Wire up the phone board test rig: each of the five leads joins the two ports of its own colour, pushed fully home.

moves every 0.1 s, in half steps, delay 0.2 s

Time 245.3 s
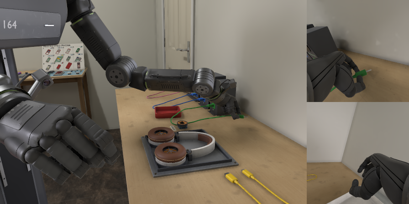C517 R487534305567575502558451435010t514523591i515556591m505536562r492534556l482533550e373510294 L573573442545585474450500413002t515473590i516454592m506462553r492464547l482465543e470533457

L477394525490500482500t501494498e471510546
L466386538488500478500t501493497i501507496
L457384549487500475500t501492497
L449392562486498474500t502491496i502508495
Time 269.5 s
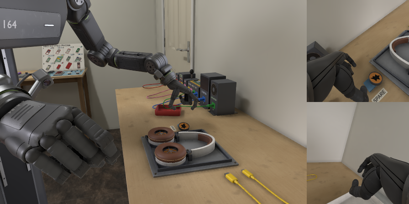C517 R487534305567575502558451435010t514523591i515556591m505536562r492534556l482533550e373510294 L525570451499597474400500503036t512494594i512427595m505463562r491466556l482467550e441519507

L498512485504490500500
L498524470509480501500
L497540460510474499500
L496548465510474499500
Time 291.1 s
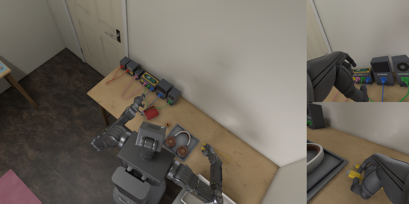C562 R630918375456586525550500587004t515528590i515550592m505538551r492535546l482535542e618851278 L511874454552575542498550413035t513493593i513428594m505463563r492466555l482467550e433872366

hold
Rl500500501
hold
hold
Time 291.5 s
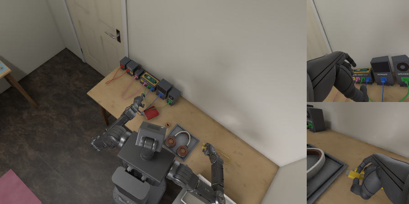C562 R629915375455586525550500587005t514527590i518550592m505538552r491536546l481535542e618850277 L511874454552575542498550413035t513493593i513428594m505463563r492466555l482467550e433872366

hold
hold
Rt503514492
R500488500502502501500
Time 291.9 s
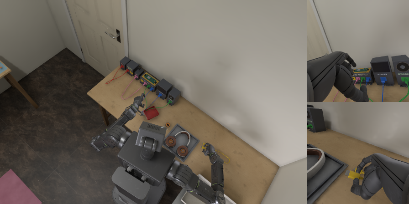C562 R629915375455586525550500587005t514527591i518550592m505538552r491536546l481536543e618850277 L511874454552575542498550413035t513493593i513428594m505463563r492466555l482467550e433872366

R505460503508510506500
R510426507515518510500
R515394510522524513500
R520376511527528515500t503515492i500486491
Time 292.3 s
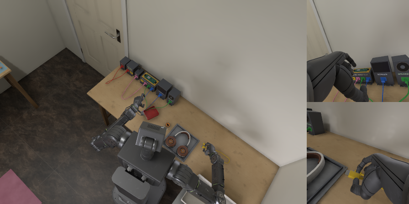C562 R631906376454582534556497583005t514527590i518550592m505538552r491536546l481536543e619848275 L511874454552575542498550413035t513493593i513428594m505463563r492466555l482467550e433872366

R524364510530530519500t504518490i501484489
R527362509531530521500t504521487i502481486
R531362506531530521500t504523485i504479484
R535362505532528518500t504525482i506477482
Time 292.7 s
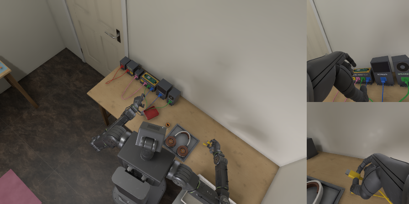C562 R636882379454569555571491570004t516527590i515550592m505538552r491536546l481536543e621838268 L511874454552575542498550413035t513493593i513428594m505463563r492466555l482467550e433872366

R539364499532528518500t504527480i507476479
R544364494534528518500t503527479
R550368486534528518500
R556372478534528518500
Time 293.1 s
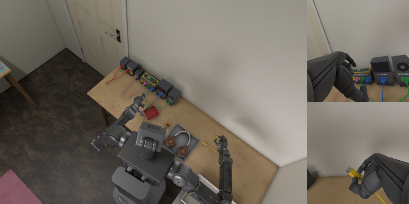C562 R642861379458554572581488557003t517528590i515549591m505538552r491536546l481536543e620836263 L511874454552575542498550413035t513493593i513428594m505463563r492466555l482467550e433872366

R562376468534526518500
R565380459534526518500
R567384448533524516500
R566390438533524516500
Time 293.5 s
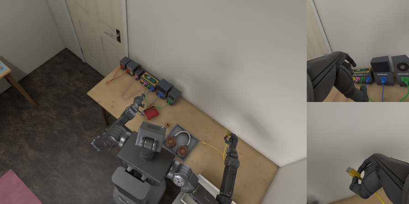C562 R653838375466534588591487540003t517528590i515549591m505538552r491536546l481536543e616839261 L511874454552575542498550413035t513493593i513428594m505463563r492466555l482467550e433872366

R565398428533524514500
R562404418533524514500
R557410407532522512500
R553414398532520510500e475520490
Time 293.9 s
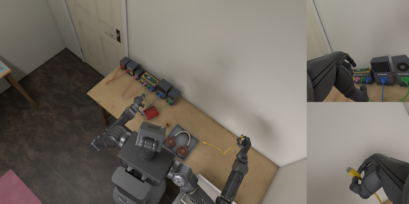C562 R667816361479510597597490522003t518528590i515549591m505538552r491536546l481536543e612843259 L511874454552575542498550413035t513493593i513428594m505463563r492466555l482467550e433872366

R546422390530520510500
R538426383529520508500
R528432378529520508500
R519436374531518506500
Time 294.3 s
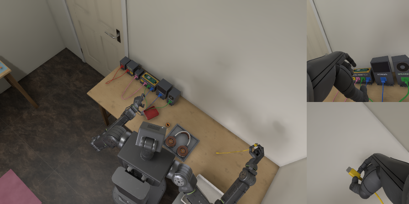C562 R675803344489494599599493510003t518528590i515549591m505538552r491536546l481536543e607847258 L511874454552575542498550413035t513493593i513428594m505463563r492466555l482467550e433872366

R508442371531518506500
R496446368531518506500e460526490
R484452367530520504500e455526488
R475456372530518502500e453526488
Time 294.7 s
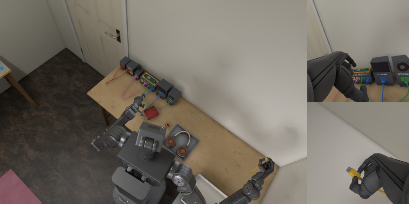C562 R678792321501475597600496498003t518528590i515549591m505538552r491536546l481536543e601852257 L511874454552575542498550413035t513493593i513428594m505463563r492466555l482467550e433872366

R469464382527516501500
R468472399523514502500
R472480421517512501500
R478486444513508501500
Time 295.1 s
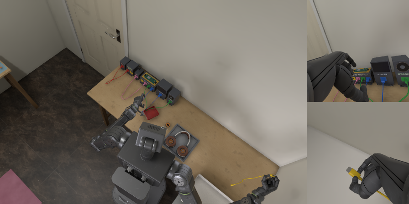C562 R674785299512460591599499487003t518528590i515549591m505538552r491536546l481536543e593856255 L511874454552575542498550413035t513493593i513428594m505463563r492466555l482467550e433872367

R487492468
R492496488504502499500
R498500499t501526479i506475478
hold
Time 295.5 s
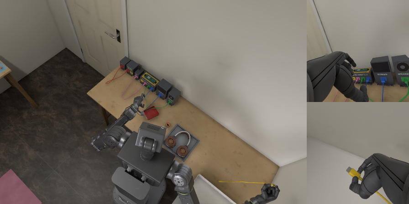C562 R672783292515455588599500483003t518528590i515549591m505538552r491536546l481536543e590858255 L511874454552575542498550413035t513493593i513428594m505463563r492466555l482467550e433872367

hold
hold
hold
hold
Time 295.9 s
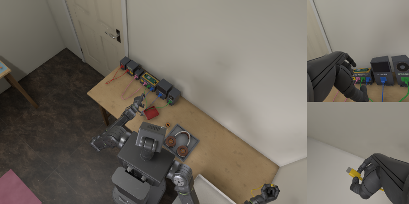C562 R672783292515455588599500483003t516529590i515550591m505538552r491536546l481536543e590858255 L511874454552575542498550413035t513493593i513428594m505463563r492466555l482467550e433872367

hold
hold
hold
hold
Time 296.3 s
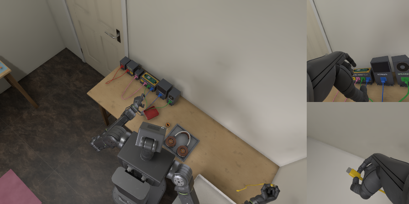C562 R672783292515455588599500483003t516529590i515550591m505538552r491536546l481536543e590858255 L511874454552575542498550413035t513493593i513428594m505463563r492466555l482467550e433872367

hold
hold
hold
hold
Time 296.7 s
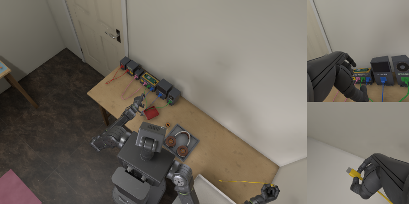C562 R672783292515455588599500483003t516529590i515550591m505538552r491536546l481536543e590858255 L511874454552575542498550413035t513493593i513428594m505463563r492466555l482467550e433872367

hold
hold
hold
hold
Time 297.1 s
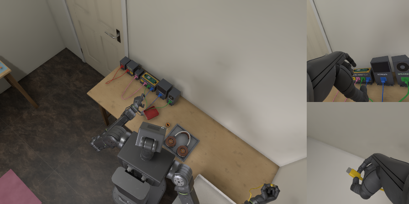C562 R672783292515455588599500483003t516529590i515550591m505538552r491536546l481536543e590858255 L511874454552575542498550413035t513493593i513428594m505463563r492466555l482467550e433872367

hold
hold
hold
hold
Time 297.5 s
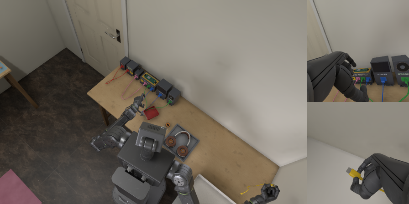C562 R672783292515455588599500483003t515529590i515550591m505538552r491536546l481536543e590858255 L511874454552575542498550413035t513493593i513428594m505463563r492466555l482467550e433872367

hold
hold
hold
E498500
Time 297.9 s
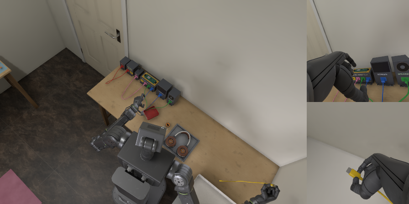C562 R672783292515455588599500483003t515529590i515550591m505538552r491536546l481536543e590858255 L511874454552575542498550413035t513493593i513428594m505463563r492466555l482467550e433872367

E481500
E452500
E418500
E388500
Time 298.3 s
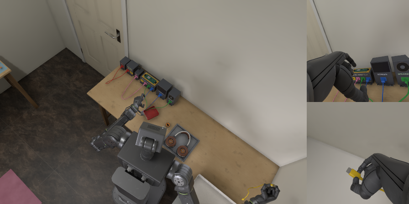C562 R672783292515455588599500483003t515529590i515550591m505538552r491536546l481536543e590858255 L511874454552575542498550413035t513493593i513428594m505463563r492466555l482467550e433872367

E369500
E365500
E376500
E401500
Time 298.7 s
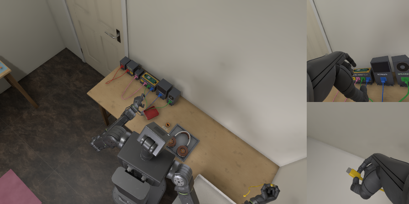C562 R672783292515455588599500483003t515529590i515550591m505538552r491536546l481536543e590858255 L511874454552575542498550413035t513493593i513428594m505463563r492466555l482467550e433872367

E437500
hold
hold
hold
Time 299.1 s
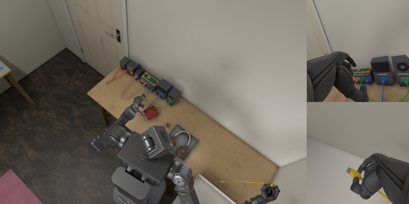C562 R672783292515455588599500483003t515529590i515550591m505538552r491536546l481536543e590858255 L511874454552575542498550413035t513493593i513428594m505463563r492466555l482467550e433872367

hold
hold
hold
hold
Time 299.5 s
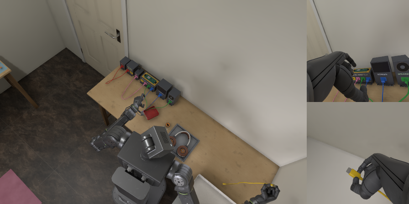C562 R672783292515455588599500483003t515529590i515550591m505538552r491536546l481536543e590858255 L511874454552575542498550413035t513493593i513428594m505463563r492466555l482467550e433872367

hold
hold
hold
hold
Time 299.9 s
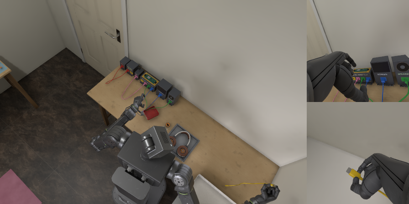C562 R672783292515455588599500483003t515529590i515550591m505538552r491536546l481536543e590858255 L511874454552575542498550413035t513493593i513428594m505463563r492466555l482467550e433872367

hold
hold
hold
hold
